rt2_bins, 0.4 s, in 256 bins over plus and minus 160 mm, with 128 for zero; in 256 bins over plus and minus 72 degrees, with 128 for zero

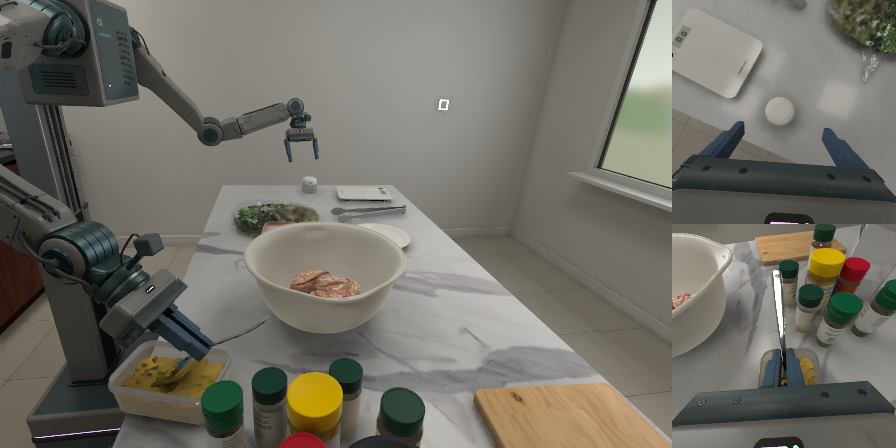R 468 -796 93, 73 -24 -64, -27 -96 6, 6. L 707 283 139, 15 -36 -92, -95 -32 -2, 110. Camera 574 -1234 462, 17 91 -38, 98 -17 5

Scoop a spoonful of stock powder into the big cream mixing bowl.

0 114 131 115 131 144 128 255 128 128 128 128 128 128 0
